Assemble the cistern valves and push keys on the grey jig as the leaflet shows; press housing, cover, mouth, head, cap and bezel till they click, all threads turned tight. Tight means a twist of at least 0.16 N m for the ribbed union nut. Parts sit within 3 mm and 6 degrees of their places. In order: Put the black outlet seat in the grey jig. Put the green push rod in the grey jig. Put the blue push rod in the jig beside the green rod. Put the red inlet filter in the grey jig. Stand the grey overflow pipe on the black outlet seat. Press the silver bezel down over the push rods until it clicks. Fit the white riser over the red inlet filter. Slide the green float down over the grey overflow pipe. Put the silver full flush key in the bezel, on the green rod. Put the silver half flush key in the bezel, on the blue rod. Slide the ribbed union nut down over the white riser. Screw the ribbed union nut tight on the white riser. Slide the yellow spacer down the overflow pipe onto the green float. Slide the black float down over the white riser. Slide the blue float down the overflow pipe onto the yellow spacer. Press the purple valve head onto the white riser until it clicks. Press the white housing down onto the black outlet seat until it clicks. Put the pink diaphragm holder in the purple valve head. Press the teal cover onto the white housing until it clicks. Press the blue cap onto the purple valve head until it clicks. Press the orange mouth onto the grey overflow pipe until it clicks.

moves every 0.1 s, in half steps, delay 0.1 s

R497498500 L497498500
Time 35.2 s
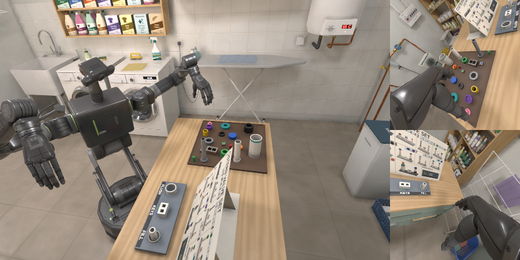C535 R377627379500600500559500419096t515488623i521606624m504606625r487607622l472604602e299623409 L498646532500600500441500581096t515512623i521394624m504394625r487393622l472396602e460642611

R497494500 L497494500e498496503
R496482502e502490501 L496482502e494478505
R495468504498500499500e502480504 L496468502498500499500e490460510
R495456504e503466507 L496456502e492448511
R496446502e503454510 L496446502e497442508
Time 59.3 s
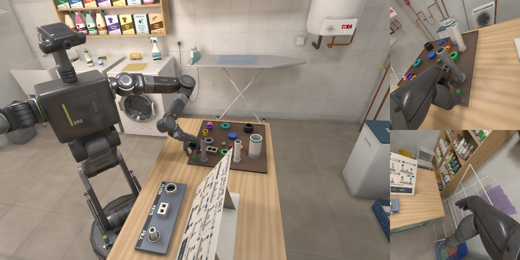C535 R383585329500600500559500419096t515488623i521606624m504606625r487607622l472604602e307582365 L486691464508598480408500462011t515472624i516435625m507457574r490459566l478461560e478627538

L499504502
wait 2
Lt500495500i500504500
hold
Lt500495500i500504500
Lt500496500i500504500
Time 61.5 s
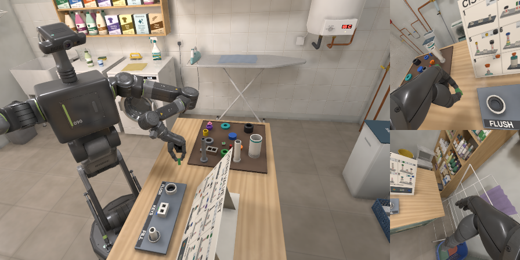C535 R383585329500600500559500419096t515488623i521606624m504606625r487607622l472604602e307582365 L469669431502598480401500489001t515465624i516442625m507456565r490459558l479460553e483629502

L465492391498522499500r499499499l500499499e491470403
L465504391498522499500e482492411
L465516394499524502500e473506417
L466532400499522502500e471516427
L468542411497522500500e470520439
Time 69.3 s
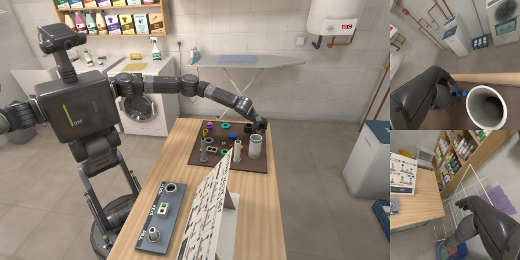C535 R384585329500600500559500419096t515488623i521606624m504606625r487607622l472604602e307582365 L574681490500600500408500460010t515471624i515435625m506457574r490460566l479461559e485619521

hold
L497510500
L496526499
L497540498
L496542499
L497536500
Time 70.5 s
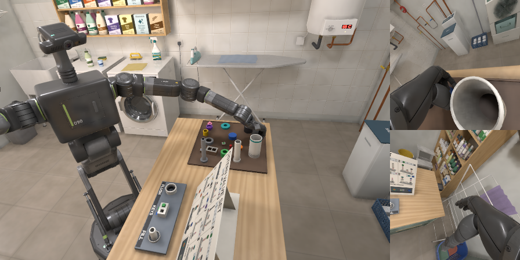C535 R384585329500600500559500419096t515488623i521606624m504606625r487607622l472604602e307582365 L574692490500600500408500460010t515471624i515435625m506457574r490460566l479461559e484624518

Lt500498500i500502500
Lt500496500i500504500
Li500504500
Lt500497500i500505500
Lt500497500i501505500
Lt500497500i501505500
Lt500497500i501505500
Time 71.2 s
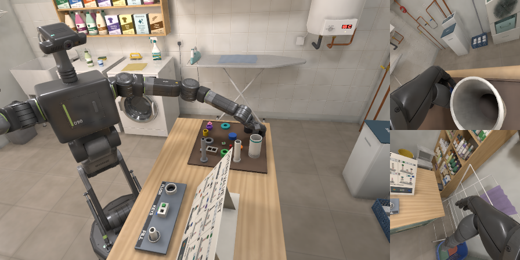C535 R384585329500600500559500419096t515488623i521606624m504606625r487607622l472604602e307582365 L574692490500600500408500460003t515467624i516441626m506457574r490460566l479461559e484623518

L497492500t500498499i500504498
L497472500498502499500t501494498i501507497m500500497r500500497l500500498
L494446501498504499500
L483416500500508500500t501492498m500500497r500500497l501500497
L465398494500512500500m500500497r500500497
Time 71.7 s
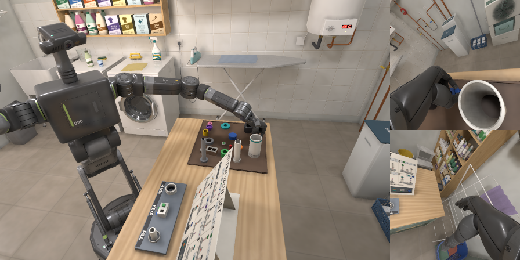C535 R384585329500600500559500419096t515488623i521606624m504606625r487607622l472604602e307582365 L573683489500600500407500463002t515467624i516443625m506457571r490460563l479461557e484620523

L439398489500516500500m500500497l501499498
L418414481500520500500m500500497r500500497l500500498
L402440472500520500500
L392460462500520500500i501507498m500500497r500499498l500500498
L389476453500520503500
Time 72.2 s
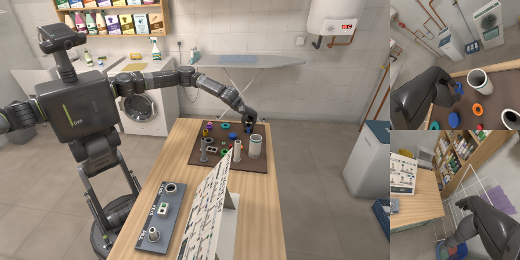C535 R383585329500600500559500419096t515488623i521606624m504606625r487607622l472604602e307582365 L553665484501600500402501478001t515466624i516443625m507457567r490460559l479460554e479612541

L391486442500518503500
L397492431500518503500m500499498r500499499l500499499e502492501
L404496422499518502500
L409498413499516502500
L415502410500514503500
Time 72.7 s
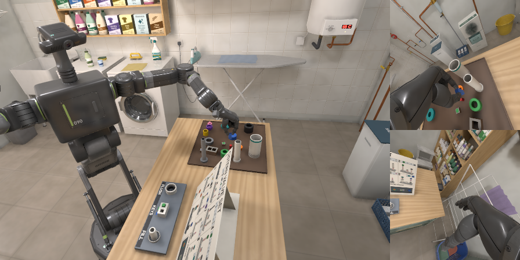C535 R383585329500600500559500419096t515488623i521606624m504606625r487607622l472604602e307582365 L529663466501600500400501493002t515466624i516443625m507455564r490459558l478459553e480611541

L419502408500514503500
L421504407500512500500
L421508407500510500500r500499499e520512421
L421510407500510500500
L421510407500510500500
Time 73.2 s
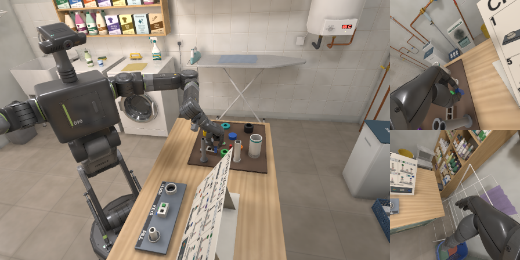C535 R384585329500600500559500419096t515488623i521606624m504606625r487607622l472604602e307582365 L510665443501600500400501503002t515466624i516443625m507455564r490458558l478459552e485615523

L419512410499508502500
L418512412499508502500
L417514414500508500500e496516402
L417516414500508500500e490514397
L416516415500506500500e483516397
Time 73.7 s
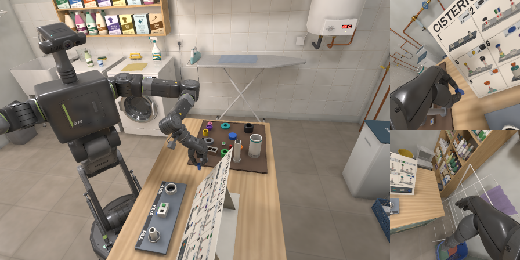C535 R383585329500600500559500419096t515488623i521606624m504606625r487607622l472604602e307582365 L489669420500600500401500510002t515466624i516443625m507455564r490458557l478459552e485619499

L414518417500506500500e476520399
L416520418500506500500e469520399
L416520418500506500500e462520402
L415520420500506500500e457518405
L415522422497506500500e451518411
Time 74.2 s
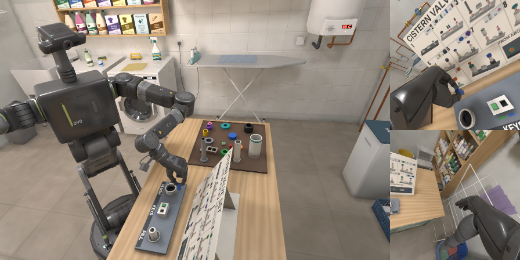C535 R383585329500600500559500419096t515488623i521606624m504606625r487607622l472604602e307582365 L468674398500600501401500515002t515466624i516443625m507455564r490458557l478459552e477624474

L421524429497506500500e449518420
L436524442498506499500e453516435
L455524460500506500500e464514454
L475514480
hold
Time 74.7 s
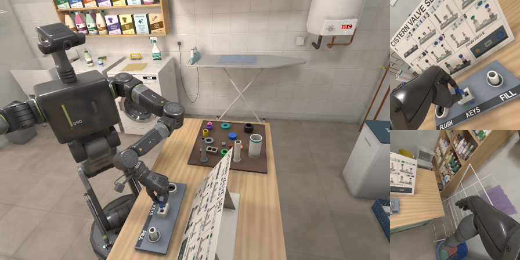C535 R383585328500600500559500419096t515488623i521606624m504606625r487607622l472604602e307582365 L454680385500600500402500520002t515466624i516443625m507455564r490458557l478459552e467628460

L500498503
hold
hold
hold
L500498503
L504498505
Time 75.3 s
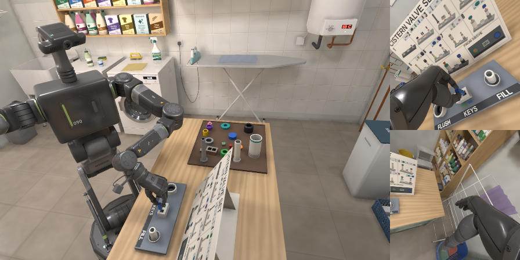C535 R383585328500600500559500419096t515488623i521606624m504606625r487607622l472604602e307582365 L454680385500600500402500520002t515466624i516443625m507455564r490458557l478459552e467628460

hold
hold
hold
L502504504500496500500
L503512502502490501500
L503518502
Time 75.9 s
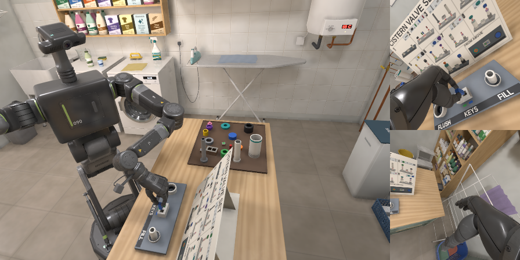C535 R383585328500600500559500419096t515488623i521606624m504606625r487607622l472604602e307582365 L454681385500600500402500518002t515466624i516443625m507455564r490458557l478459552e466629460

L502520501502494501500
L500520503
L500520503
L500520503
L500518503
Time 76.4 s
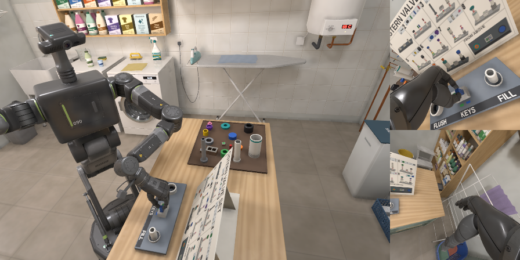C535 R383585328500600500559500419096t515488623i521606624m504606625r487607622l472604602e307582365 L455686385499600501401499514002t515466624i516443625m507455564r490458557l478459552e465631459

hold
L500502503
hold
Lt502492498i501506498
hold
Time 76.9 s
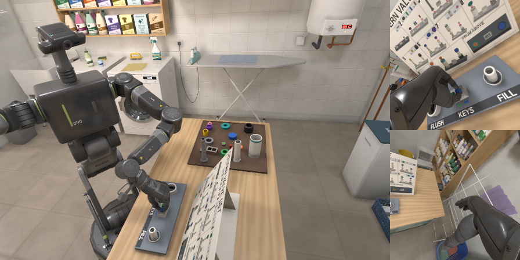C535 R383585328500600500559500419096t515488623i521606624m504606625r487607622l472604602e307582365 L455689385499600501401499514002t515466624i516443625m507455564r490458557l478459552e465632459

Lt501496499i500503499
Lt499500500i500501500
Lt499501500i500499500
Lt500502500i500499500
L504488508498502499500t500502500i500498500
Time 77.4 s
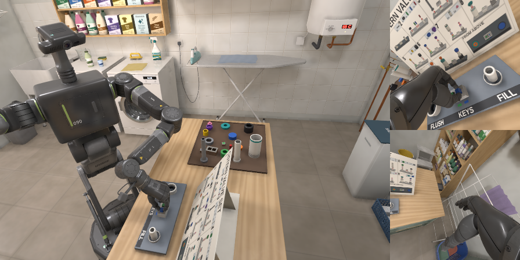C535 R383585328500600500559500419096t515488623i521606624m504606625r487607622l472604602e307582365 L455689385499600501401499514004t515467624i516441626m507455564r490458557l478459552e465632459

L511470515498504499500t500503500i499497500
L528456533500510500500t500504500i499494500m500500502r500501502l500501502
L551454559500516500500m500500504r500503504l501502503e556468567
L571458580500518500500m500501504r500502506l501501505e568464595
L578462587500518500500m500503505e563468609
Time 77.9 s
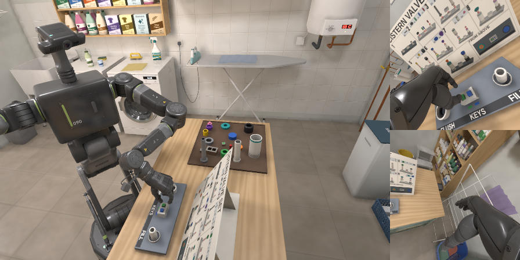C535 R383585328500600500559500419096t515488623i521606624m504606625r487607622l472604602e307582365 L462681393500600501402500522011t515472624i515435626m507456567r490460560l479461555e475626472

L579464588500520500500m500502504r500499503l500500503e554470614
L577466589500520500500m500501504r500500502e543472619
L575466588500518500500r500500502l500500502e533470622
L577464589500518500500
L577466589500518500500m499499501
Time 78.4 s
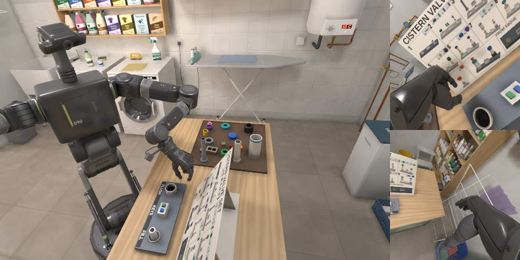C535 R383585329500600500559500419096t515488623i521606624m504606625r487607622l472604602e307582365 L482672415500600500407500538011t515472624i515434626m507458572r490460565l479461559e485619502

L575468591500520500500
L573468591500520500500m500499501
L573470594499522502500m500499501
L570472594499522502500m500499501
L569476596500522500500
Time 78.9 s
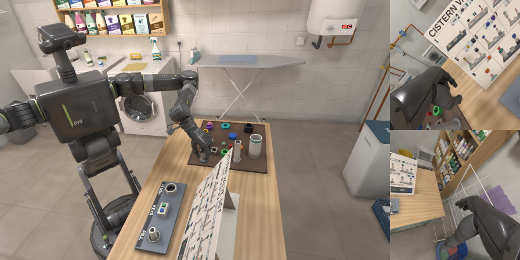C535 R383585329500600500559500419096t515488623i521606624m504606625r487607622l472604602e307582365 L501665438500600500416500554011t515472624i515434626m506457574r490460566l479461560e482613534

L570482599500524500500
L570490599500524500500
L570498599500524500500
L571506597500522500500
L571516593498522499500
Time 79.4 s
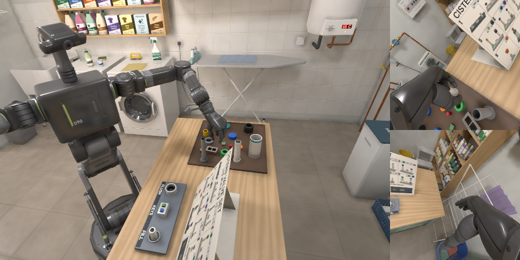C535 R383585329500600500559500419096t515488623i521606624m504606625r487607622l472604602e307582365 L518663462499600500428499570012t515472624i515434626m506457574r490460566l479461560e472608554

L571526590500522497500
L564544582501522498500
L557562572500524500500
L541570553500522500500
L524566529500516497500
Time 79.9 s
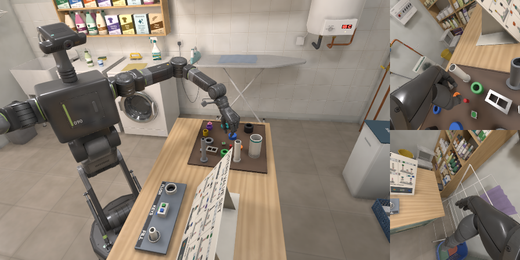C535 R383585329500600500559500419096t515488623i521606624m504606625r487607622l472604602e307582365 L535674483499600500443500582012t515472624i515434626m506457574r490460566l479461560e470607558

L507548510500510497500
L499524502501506498500
L497504500
hold
hold
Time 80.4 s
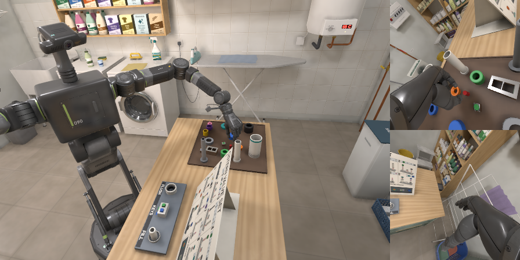C535 R383585329500600500559500419096t515488623i521606624m504606625r487607622l472604602e307582365 L537682486500600500449500586012t515472624i515434626m506457574r490460566l479461560e471608556

hold
hold
L497496498
L495496497
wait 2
L497498500
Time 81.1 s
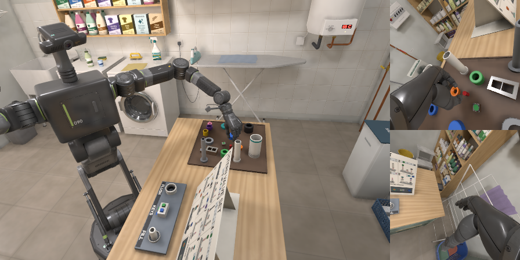C535 R383585329500600500559500419096t515488623i521606624m504606625r487607622l472604602e307582365 L537682486500600500449500586012t515472624i515434626m506457574r490460566l479461560e471608556

hold
L497500500
L498512499
L498526499
L497538498
L498540499499500502500
L498536499
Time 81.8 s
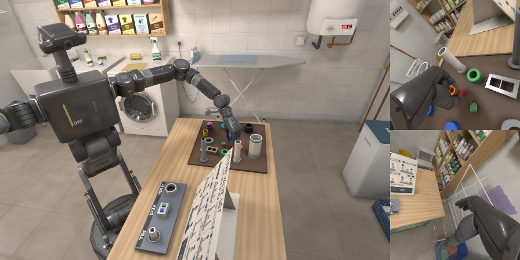C535 R383585329500600500559500419096t515488623i521606624m504606625r487607622l472604602e307582365 L537689485500600500449500586012t515472624i515434626m506457574r490460566l479461560e473610554

L498528499500500500500
L498514499
hold
hold
Lt500498500i500504500
Lt500495500i500506500
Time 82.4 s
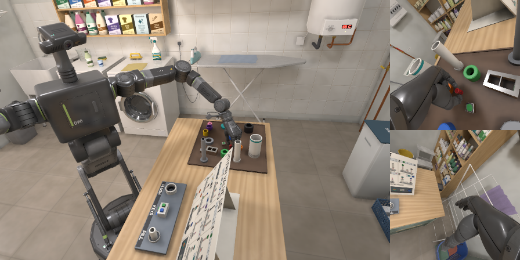C535 R383585329500600500559500419096t515488623i521606624m504606625r487607622l472604602e307582365 L537693485500600500449500586011t515472624i515435626m506457574r490460566l479461560e474611552

Li501506500
Lt500496500i501506500
Lt500496500i501506500
Lt499500500i500502499
Lt500496499i500505498m500500499r500500499l500500499
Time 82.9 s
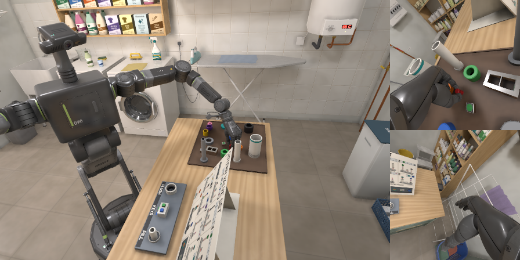C535 R383585329500600500559500419096t515488623i521606624m504606625r487607622l472604602e307582365 L537693485500600500449500586004t515468625i516442626m506457574r490460566l479461560e474611552

L497494500t501492498i501508497m500500497r500500497l500500497
L494474498i501507498l501500497
L488450496t501491498i501508498m500500497r500500497
L470426484m500500497r500500497l501499498
L449414468m500500497l500500498
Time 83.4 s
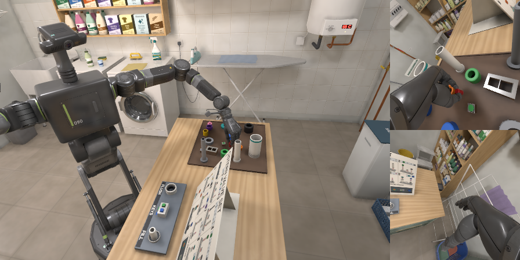C535 R384585329500600500559500419096t515488623i521606624m504606625r487607622l472604602e307582365 L534685484500600500449500586002t515467625i516442626m506456570r490460562l479460556e471608556

L437414448m500500497r500500497l500500498
L434426434m500500497r500500497l500500498
L439440417
L441450407m500500497r499499498l500499498
L443460398
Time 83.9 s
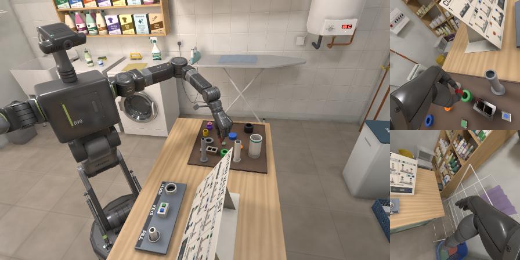C535 R383585329500600500559500419096t515488623i521606624m504606625r487607622l472604602e307582365 L519668467500600500449500586003t515467625i516443626m506456566r490460558l479460553e471607556

L445468395
L446476393m500499499r500498499l500499499
L445480392
L442486392e536516415
L442492395e531516412
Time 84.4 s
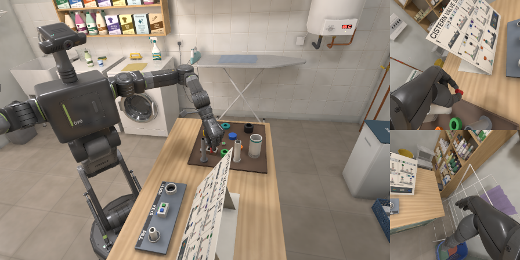C535 R384585329500600500559500419096t515488623i521606624m504606625r487607622l472604602e307582365 L506663440499600500449500586003t515467625i516443626m506455564r490458557l478458552e480613538

L440494398e526518408
L437498399e521520405
L434500399
L433504401
L430506401
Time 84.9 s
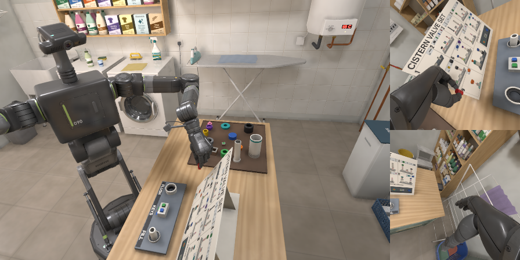C535 R383585329500600500559500419096t515488623i521606624m504606625r487607622l472604602e307582365 L491663414500600500449500586003t515467625i516443626m506455564r490458557l478458552e486617514

L430508406
L429510407e488512396
L426512408e481512393
L424512407e473512393
L426516411e467516398
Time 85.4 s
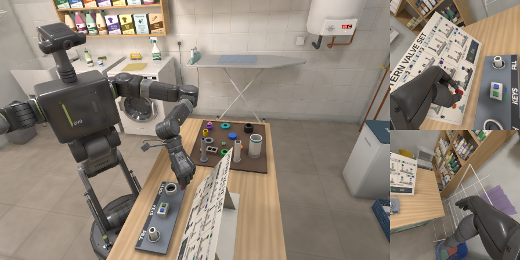C535 R383585329500600500559500419096t515488623i521606624m504606625r487607622l472604602e307582365 L473666389499600500449499586003t515467625i516443626m506455564r490458557l478458552e482621487

L425516409e460512398
L425520412e452514399
L425520415e445512405
L430522423e444512416
L442524437
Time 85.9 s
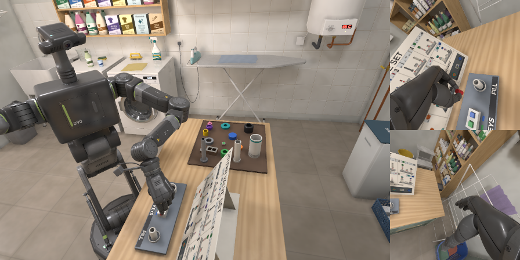C535 R383585328500600500559500419096t515488623i521606624m504606625r487607622l472604602e307582365 L455672367500600500449499586003t515467625i516443626m506455564r490458557l478458552e470624463

L458522455
L479512478
hold
hold
hold
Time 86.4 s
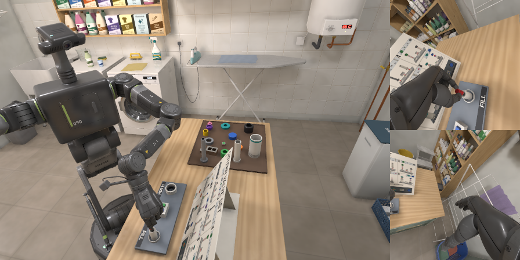C535 R383585329500600500559500419096t515488623i521606624m504606625r487607622l472604602e307582365 L449675360500600500449500586003t515467625i516443626m506455564r490458557l478458552e465626456

hold
hold
hold
L501498506
hold
hold
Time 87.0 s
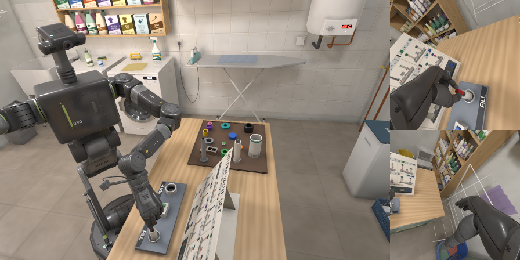C535 R383585328500600500559500419096t515488623i521606624m504606625r487607622l472604602e307582365 L449675360500600500449500586003t515467625i516443626m506455564r490458557l478458552e465626457

hold
hold
L503508502
L506516502500500503500
L506522502
L503522502
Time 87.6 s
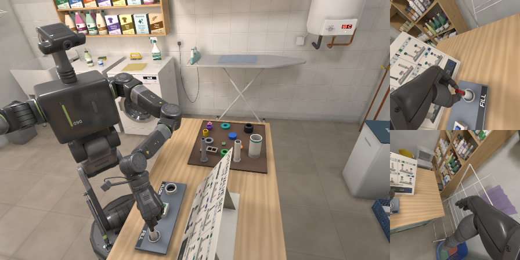C535 R383585328500600500559500419096t515488623i521606624m504606625r487607622l472604602e307582365 L450677360499600500449499586003t515467625i516443626m506455564r490458557l478458552e465628457

L499524502
L500522503
L500512503
hold
hold
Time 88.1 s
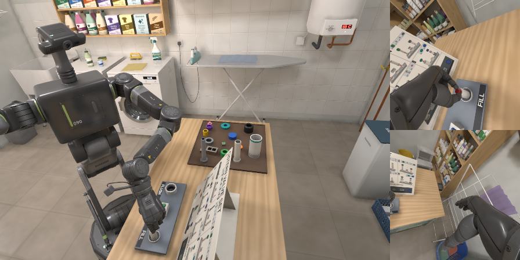C535 R383585328500600500559500419096t515488623i521606624m504606625r487607622l472604602e307582365 L450682360499600500449499586003t515467625i516443626m506455564r490458557l478458552e464630457

Lt501494498i501506498
Lt500498499i500502499
Lt500501500i500499500
L502496504t500501500
L505484511t500502500i500498500
L509470519t500502500i500497500
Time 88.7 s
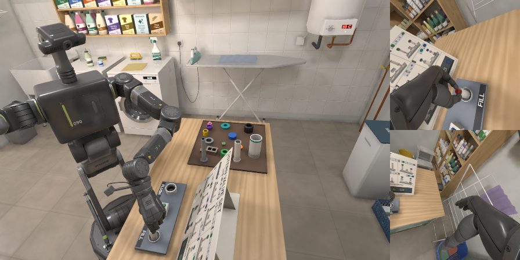C535 R383586328500600500559500419096t515488623i521606624m504606625r487607622l472604602e307582365 L450682361499600500449499586006t515469625i516441626m506455564r490458557l478458552e465630458

L516460536t500505500i499493500m500500502r500501501l500501501
L523458551t500504500i499493500m500501505r500501504l501502503e539478542
L524466552t500502500m500500504l501502503e536480543
L520476541i500499500m500501506r500501503l501501505
L510488524t500499500m500501505r500502504
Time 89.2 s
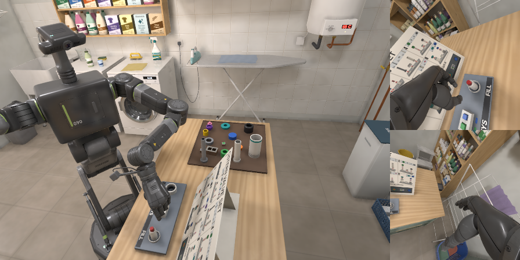C535 R383585329500600500559500419096t515488623i521606624m504606625r487607622l472604602e307582365 L455673371499600500449500586013t515473625i515434626m506456569r490459561l479461555e472626466

L503494510l500500503
L499498502500500500500m500500502r500501503l500500502
Lr500500502l500500502
Lm500500501
Lt500501500i500498500m500500502
Lt500509501i500488501m499499510
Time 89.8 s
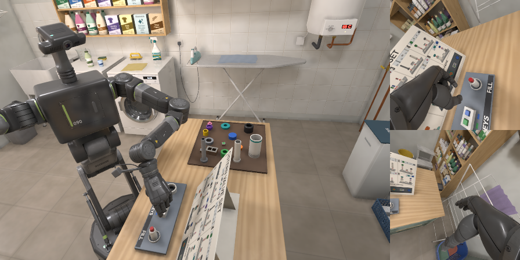C535 R383585328500600500559500419096t515488623i521606624m504606625r487607622l472604602e307582365 L455673372499600500449499586012t515472625i515434626m507457574r490461565l479461559e473625467

Lt500523502i501475502m498486535
Lt500533500i504468499m498459547r500499501
Lt500530497i508473497m499446538
Lt500519496m502453516
Lm502473502
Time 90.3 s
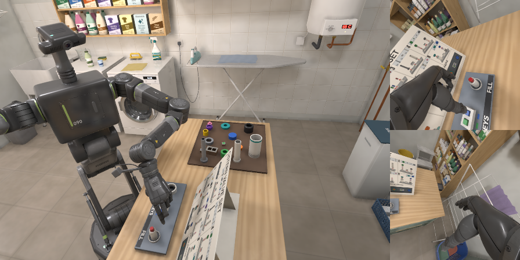C535 R383585328500600500559500419096t515488623i521606624m504606625r487607622l472604602e307582365 L455673372499600500449499586086t515507624i521400626m504412626r490460566l479461560e473625467

hold
hold
hold
L510488524t500491502i500503501m500503500
L521476547t500485502i500508501m500509500
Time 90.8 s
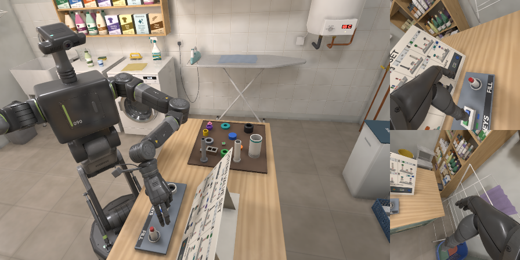C535 R383585328500600500559500419096t515488623i521606624m504606625r487607622l472604602e307582365 L455673372499600500449499586096t515512623i523396625m506394625r490460566l479461560e474625468

L535464574t500484501i500511500m500512500
L543458592t500488500i501509499m500512500
L550456602t500489500i501508499m500512500e540474595
L551456605t500487500i500511500m500512500e536470604
L549456604t500485500i500512500m500512500e528472606
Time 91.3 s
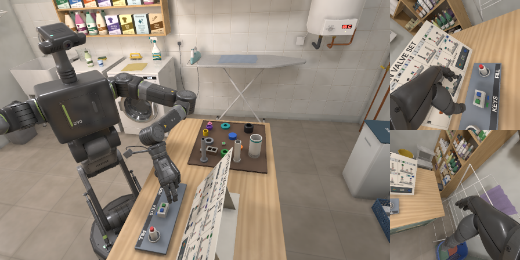C535 R383585329500600500559500419096t515488623i521606624m504606625r487607622l472604602e307582365 L465664392499600499449500586064t515491625i524411625m506412625r490460566l479461560e483620490

L549456604t500489500i500512500m500512500e519476607
L547456602t500498500i500511500m500512500e513472610
L547456602t500498500i500505500m500505500
L547458602501500498500t500501500i500501500m500501500
L549462604t500495499i500501499m500501499r500500499l500500499
